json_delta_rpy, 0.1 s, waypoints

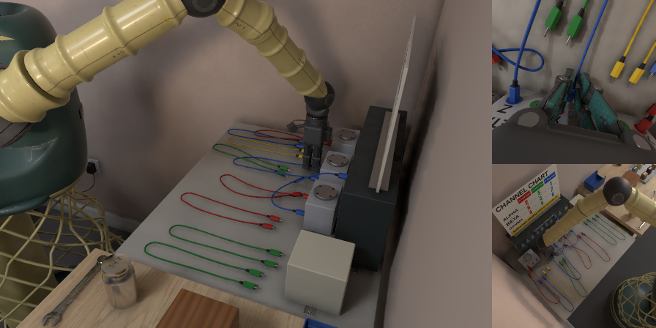R 867 -171 32, 0 0 -100, 59 81 0, 13. Base. Camera 401 -1113 709, 21 81 -55, 97 -26 0

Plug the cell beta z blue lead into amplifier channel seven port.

{"arm": {"position": {"x": -0.3, "y": -2.0, "z": 68.2}, "rotation": {"roll": -0.3, "pitch": -0.3, "yaw": -0.4}, "grip": 0.00}, "base": {"forward": -0.4, "left": 0.0, "turn_left": 0.0}}
